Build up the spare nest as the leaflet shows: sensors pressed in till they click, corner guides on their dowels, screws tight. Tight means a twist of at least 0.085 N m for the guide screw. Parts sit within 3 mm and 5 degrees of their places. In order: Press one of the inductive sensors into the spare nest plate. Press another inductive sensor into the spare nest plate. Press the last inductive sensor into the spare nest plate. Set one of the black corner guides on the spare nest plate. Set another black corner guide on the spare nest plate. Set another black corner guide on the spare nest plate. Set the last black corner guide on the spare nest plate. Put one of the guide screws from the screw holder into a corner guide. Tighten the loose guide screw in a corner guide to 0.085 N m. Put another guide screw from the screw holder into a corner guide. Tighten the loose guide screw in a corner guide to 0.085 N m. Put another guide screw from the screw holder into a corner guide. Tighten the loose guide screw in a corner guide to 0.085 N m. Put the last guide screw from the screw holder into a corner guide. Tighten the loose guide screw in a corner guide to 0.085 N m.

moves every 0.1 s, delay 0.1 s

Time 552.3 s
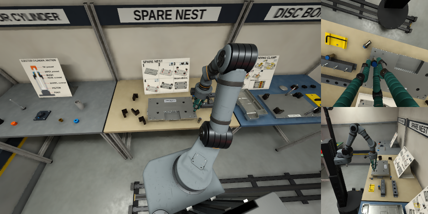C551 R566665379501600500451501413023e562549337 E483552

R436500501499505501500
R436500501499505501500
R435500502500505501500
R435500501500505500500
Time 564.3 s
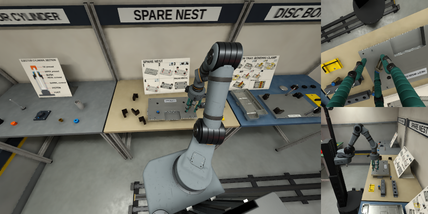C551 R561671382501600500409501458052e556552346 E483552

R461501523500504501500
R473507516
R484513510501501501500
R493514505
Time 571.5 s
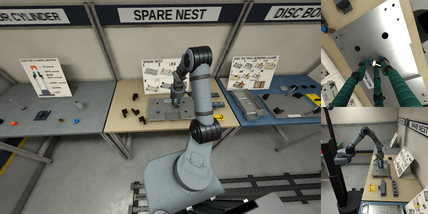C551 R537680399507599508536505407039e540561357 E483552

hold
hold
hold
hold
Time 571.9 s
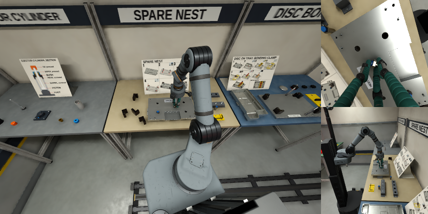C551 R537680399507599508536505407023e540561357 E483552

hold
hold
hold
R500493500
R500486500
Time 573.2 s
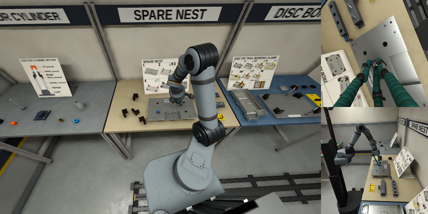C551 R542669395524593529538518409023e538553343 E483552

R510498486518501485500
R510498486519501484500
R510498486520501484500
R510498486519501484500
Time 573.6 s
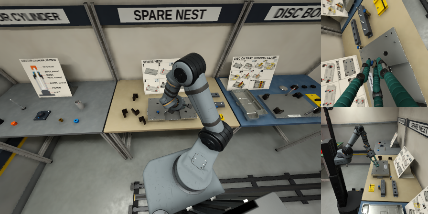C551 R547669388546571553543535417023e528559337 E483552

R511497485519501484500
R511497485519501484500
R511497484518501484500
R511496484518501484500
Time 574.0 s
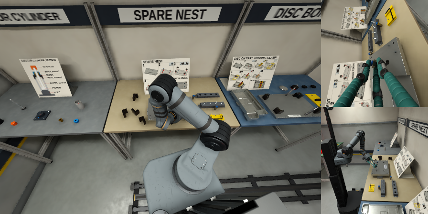C551 R552668381559540569552546428023e506576332 E483552

R510496484518501484500
R509497486515502486500
R508500488512502489500
R506507492508501493500
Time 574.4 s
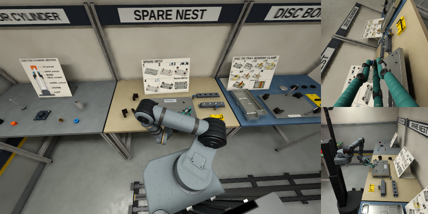C551 R556666375566508575562550440023e489603325 E483552

R504513496504500496500
R502514498
R500511500500500500500
hold
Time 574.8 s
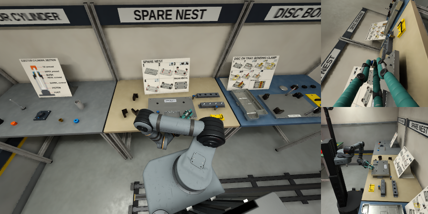C551 R557671373566499575565550443023e486617322 E483552

R500502500
hold
hold
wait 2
R498501500
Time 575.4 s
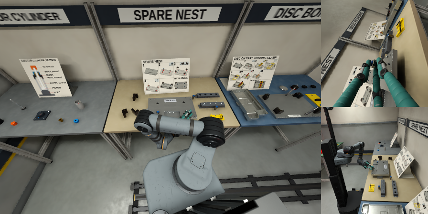C551 R557672373566500575565550443023e486618322 E483552

R496502500500501500500
R495503500499501500500
R495503500
R495503500
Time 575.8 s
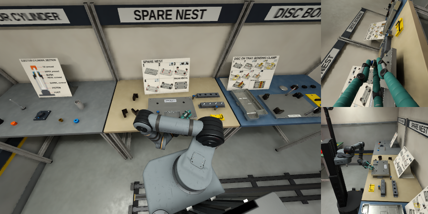C551 R555673373567500574564550442023e485618322 E483552

R495503500
R497504500
R500505500
R501506500
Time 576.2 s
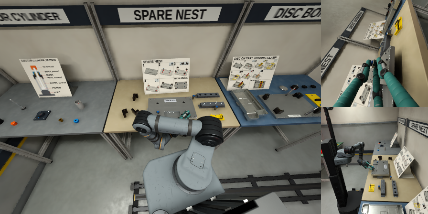C551 R553675373567500574565550442023e485619322 E483552

R500506500499500501500
R500506500
R500500500500500500500
R500500500499500500500
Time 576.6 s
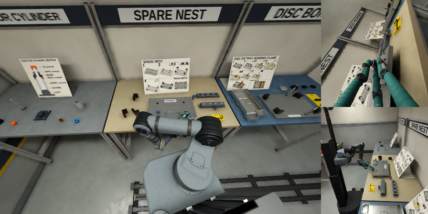C551 R554676373567499574565550442023e485621322 E483552

hold
R500500500
hold
hold
R500500500500500500515
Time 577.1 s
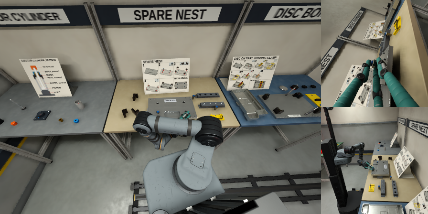C551 R554676373567500574564549442023e484621322 E483552

hold
hold
hold
hold
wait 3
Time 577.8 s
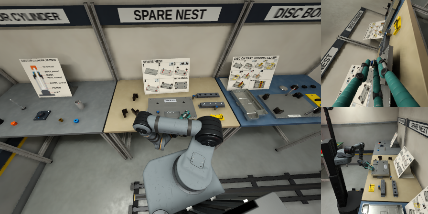C551 R554676373567500574564549442030e484621322 E483552

hold
hold
R495500495500500500508
R490500489
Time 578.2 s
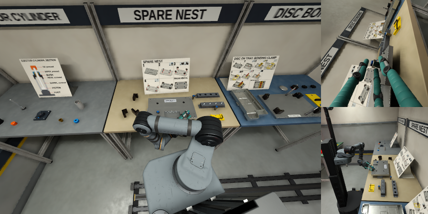C551 R554676373567500574564549442038e484621322 E483552

R487498487
R489494488
R492488491
R496484495499501501500
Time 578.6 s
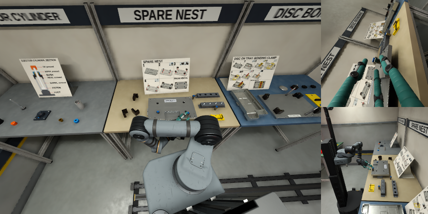C551 R548674368567500575565549442046e481619314 E483552

R498486498498501502500
R500488500497500503500
R501488502493500506500
R502486502489500510500
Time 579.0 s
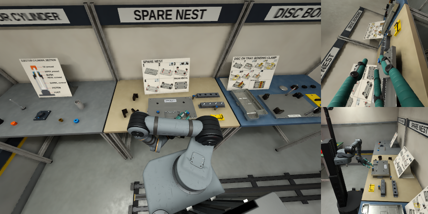C551 R548668367567507574563549440046e482609312 E483552

R502486503485501514500
R503486503482501516500e548422514
R504489504481500517500e567424513
R504493504481500518500e579434508
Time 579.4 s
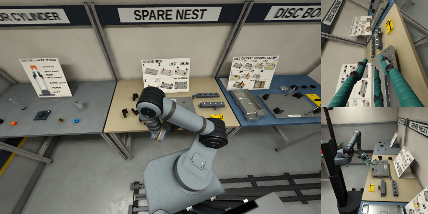C551 R549662368562539568551545427046e496579317 E483552

R504495504480501518500e582446504
R503498504480500518500e577461498
R504500505480500518500e570473494
R504502505480500518500e558481496
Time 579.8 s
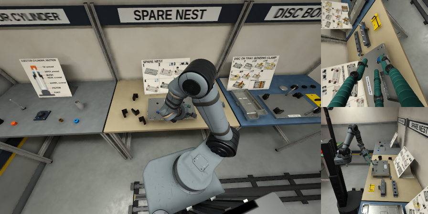C551 R551661369547573550540533414046e531555319 E483552

R504503506480500519500e546484504
R504505507481500519500
R503506507482500517500
R503506505483499516500
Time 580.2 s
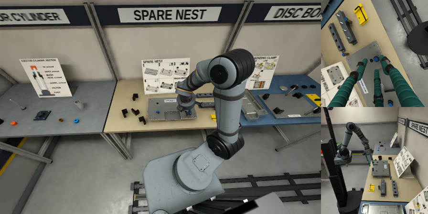C551 R553663372524594524532516407046e552548321 E483552

R502506504485499514500
R502506504487500513500
R501504503490500510500
R501503501494499506500
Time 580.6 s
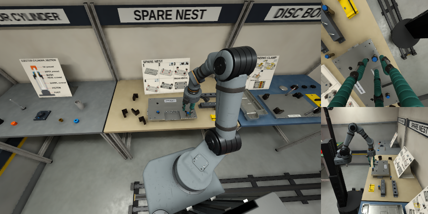C551 R554665374504600503530502405046e558549330 E483552

R500501500497499503500
R500500499
hold
hold
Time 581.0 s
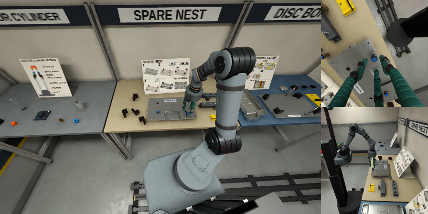C551 R554665374500600499531499405046e561551333 E483552

hold
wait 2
R501504500
R502508499501499500500
R502512499502498499500
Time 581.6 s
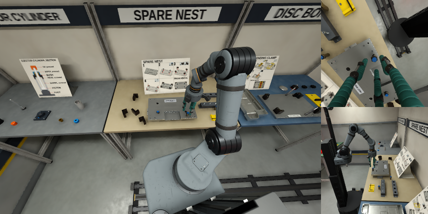C551 R554665374500600499531499405046e561551334 E483552

R502515499
R501513500
R500509501
hold
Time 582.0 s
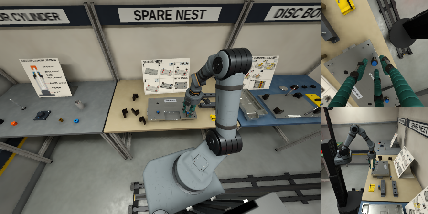C551 R555672374501600500533500405046e560553336 E483552

R500501499
hold
R500500500
R500500501500500500460
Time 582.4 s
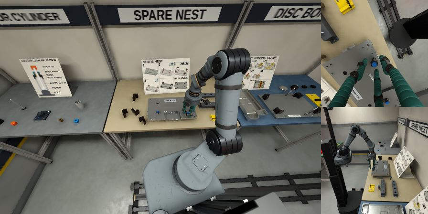C551 R555673374501600501533500405046e560553337 E483552

R500500500500500500460
R500500500500500500460
R500500500500500500463
hold
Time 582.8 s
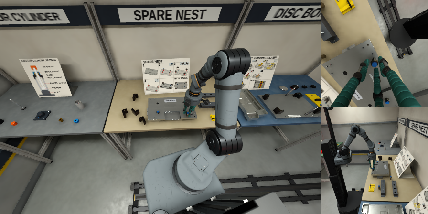C551 R555673374501600501533500405029e560553337 E483552

hold
hold
hold
hold
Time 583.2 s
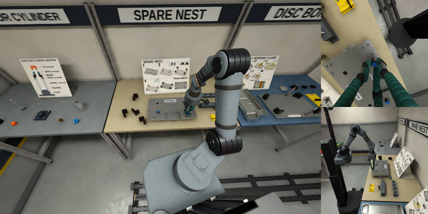C551 R555673374501600501533500405022e560553337 E483552

hold
R500493500
R500487501
R499483507500505500500
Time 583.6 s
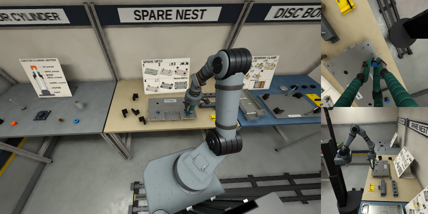C551 R555672374501600501533500405022e560553336 E483552

R498484515500511500500
R498493522500516500500
R498504524500518500500
R499509517500513500500
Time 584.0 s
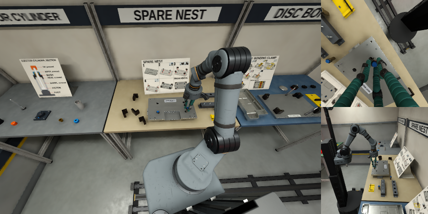C551 R555666381501600500515500401022e560552337 E483552

R499509509501506500500
R500506503
hold
R500500499500500500500
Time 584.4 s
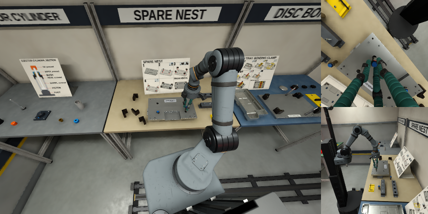C551 R554670385501600501506501400022e559555342 E483552

hold
hold
hold
R501502501
R501504501
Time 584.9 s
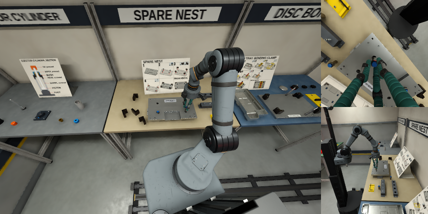C551 R554670384501600501506501400022e559555342 E483552

R501506500
R501506500
R500505500
R500505500
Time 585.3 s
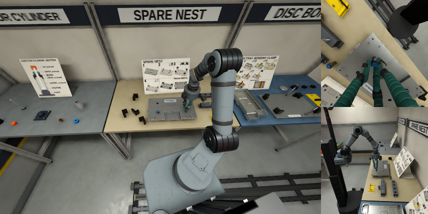C551 R555672385501600501506501400022e559556343 E483552

R500506499
R500506500
R500505500
R500505500
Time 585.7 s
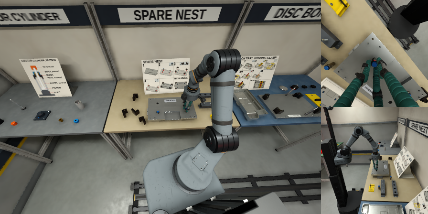C551 R555675385501600501506501400022e559557345 E483552

R500505499
R500505500
R500506500
R500506500
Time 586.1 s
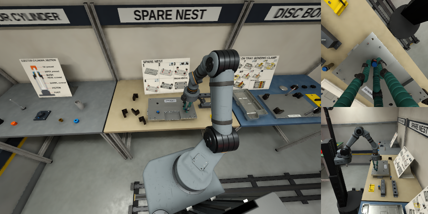C551 R555677385501600501506501400022e559558346 E483552

R500505500
R500505500
R500506500
R500506500
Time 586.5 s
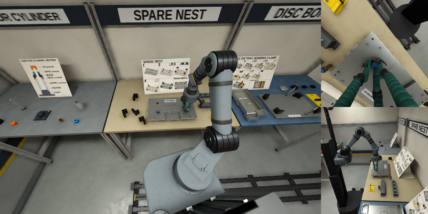C551 R555680385501600501506501400022e558560347 E483552

R500505500
R500505500
R500500500
hold
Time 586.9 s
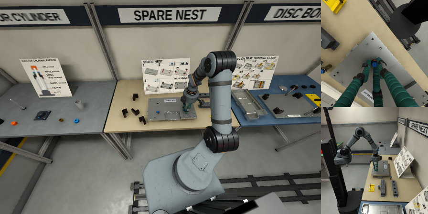C551 R555680385501600501506501400022e558561349 E483552

hold
hold
hold
hold
R500500500500500500523
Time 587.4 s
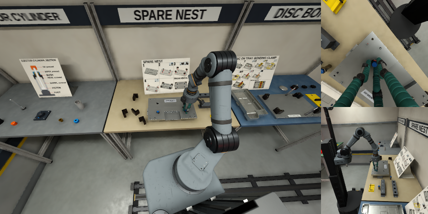C551 R555680385501600501506501400022e558560348 E483552

hold
hold
hold
hold
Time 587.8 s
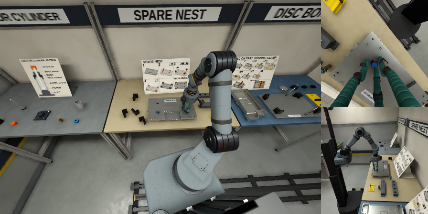C551 R555680385501600501506501400038e558560348 E483552

hold
hold
hold
R500493500500500500494
R501486500
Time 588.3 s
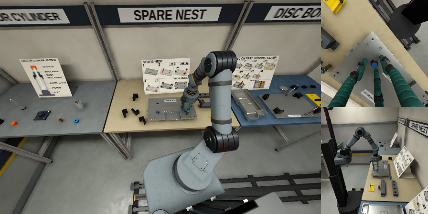C551 R555680384501600501506501400045e558560348 E483552

R503480500
R507478501
R517485504
R529494507
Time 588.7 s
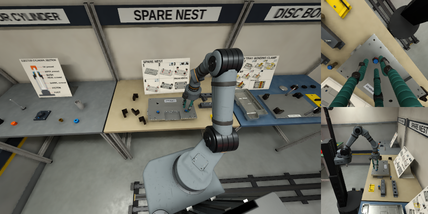C551 R557671385501600501506501400039e560556344 E483552

R543499510
R553500512
R558500513
R559500513
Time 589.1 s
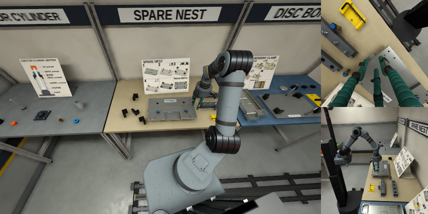C551 R574670389501600500506500400039e569558344 E483552

R559500514
R559500514
R557501513
R553503512
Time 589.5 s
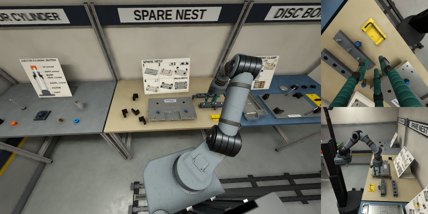C551 R603670395500600500506500400040e583565348 E483552

R543510510
R531516508
R518516505
R508512503
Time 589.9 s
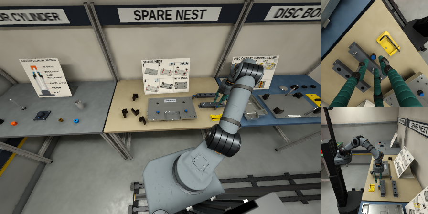C551 R620675398500600500506500400039e594575352 E483552

R502506502
R500502500501500500500
hold
R500500500
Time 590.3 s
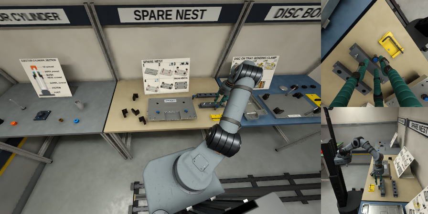C551 R621678399500600501506501400040e596577353 E483552

hold
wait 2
R499503499500501500500
R499508498
R499514498499502499500
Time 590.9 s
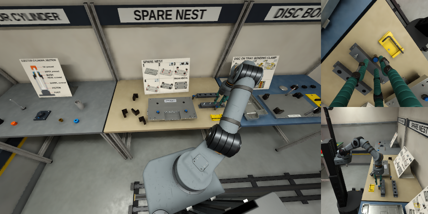C551 R621678399500600501505501400040e596577353 E483552

R500517499
R499515499500501500500
R500510499
hold
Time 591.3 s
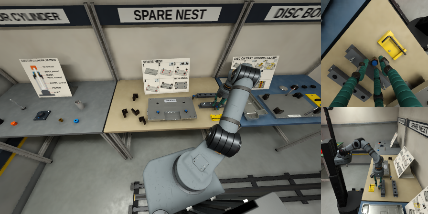C551 R621684398501600500503500400040e596580354 E483552

R500501500
hold
hold
R500500500500500500461
hold
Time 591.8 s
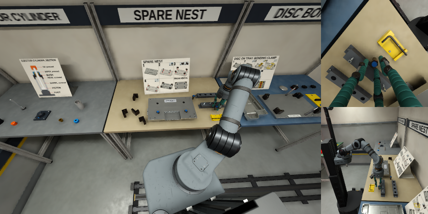C551 R620686398501600500503500400040e596581354 E483552

hold
hold
hold
hold
